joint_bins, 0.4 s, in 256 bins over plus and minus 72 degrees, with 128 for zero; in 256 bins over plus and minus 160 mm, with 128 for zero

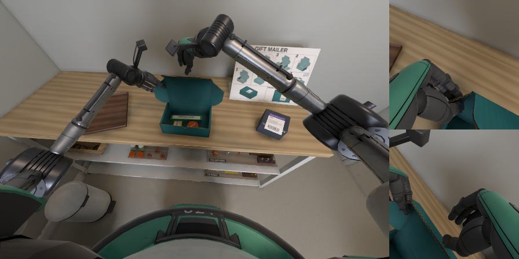R joints 71 21 -61 95 36 -63 39, 589 63 304, 30 19 -93, 82 45 36, 26, tips 15 26 125, 21 67 125, 4 67 125, -13 67 121, -28 70 109. L joints 39 36 -29 96 33 -66 86, 629 185 193, 31 -61 -73, -77 -61 18, 2, tips 15 -33 125, 21 -49 124, 4 -51 125, -13 -52 122, -26 -50 109. Torso joints 313. Base. Head 2 50. Camera 102 3 560, 60 3 -80, 4 -100 0

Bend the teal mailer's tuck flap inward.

125 146 133 129 145 137 114 68 128 128 128 128 128 128 128 128 128 128 128 128 128 128 128 128 135 134 135 136 122 126 70 128 137 128 128 115 129 128 115 128 128 117 128 127 111 128 128 128 128 128 128 128
